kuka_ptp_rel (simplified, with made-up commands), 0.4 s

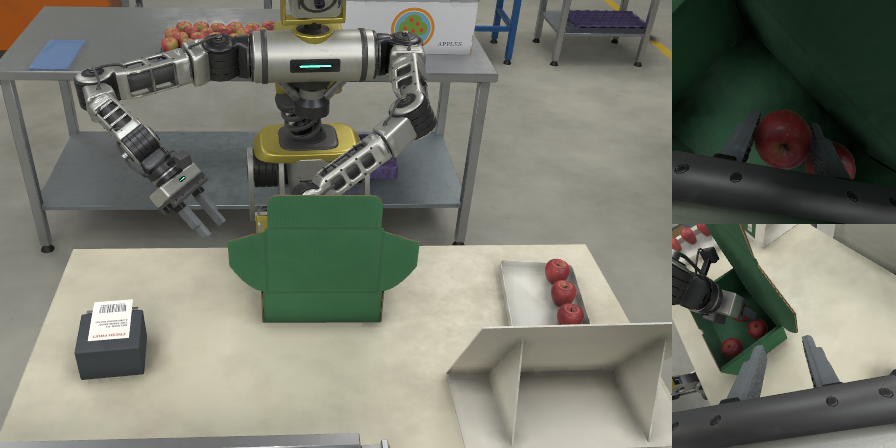R joints 80 69 -80 98 113 -52 -39, 517 -245 226, 38 61 -70, 85 -53 0, 42. L joints 88 -4 -118 66 80 -67 104, 517 -17 46, 27 15 -95, 46 -89 0, 54. Torso joints 416. Base. Camera 1730 -169 1062, -81 12 -57, 12 99 3

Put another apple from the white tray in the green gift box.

R: PTP_REL {A1 -0.01, A2 -0.04, A3 0.00, A4 -0.08, A5 0.04, A6 -0.02, A7 -0.05}
L: PTP_REL {A1 -2.05, A2 -0.56, A3 -0.59, A4 -1.77, A5 -1.15, A6 1.07, A7 -0.12}
L: GRIP(47.9)
